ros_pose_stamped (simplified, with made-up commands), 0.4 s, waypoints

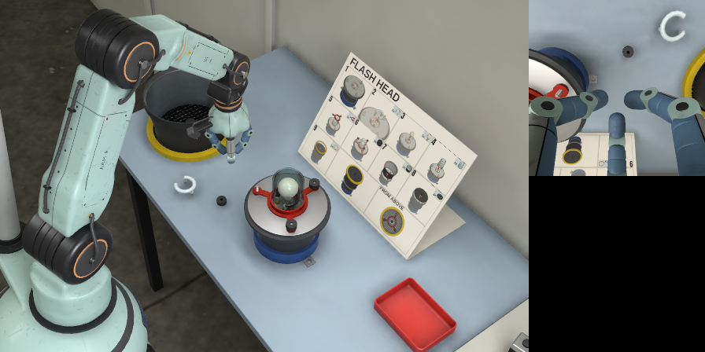R 400 136 195, 0 0 -100, 49 87 0, 19, tips 0 -19 145, 15 9 144, -14 8 143. Base. Camera -181 -851 1408, 37 55 -75, 83 -56 0
pose: {position: {x: 0.4004, y: 0.1357, z: 0.1945}, orientation: {x: 0.253, y: 0.968, z: 0.000, w: 0.001}}
gripper: {position: 0.0188}
thumb: {thumb_x: 0.0000, thumb_y: -0.0188, thumb_z: 0.1448}
index: {index_x: 0.0148, index_y: 0.0088, index_z: 0.1437}
middle: {middle_x: -0.0139, middle_y: 0.0082, middle_z: 0.1433}
base: {forward: 0.0000, left: 0.0000, turn_left: 0.000}

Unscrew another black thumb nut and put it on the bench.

pose: {position: {x: 0.4545, y: 0.0744, z: 0.2483}, orientation: {x: 0.256, y: 0.967, z: -0.004, w: -0.001}}
gripper: {position: 0.0323}
thumb: {thumb_x: 0.0000, thumb_y: -0.0239, thumb_z: 0.1461}
index: {index_x: 0.0209, index_y: 0.0120, index_z: 0.1461}
middle: {middle_x: -0.0212, middle_y: 0.0122, middle_z: 0.1464}
base: {forward: 0.0001, left: 0.0000, turn_left: 0.000}
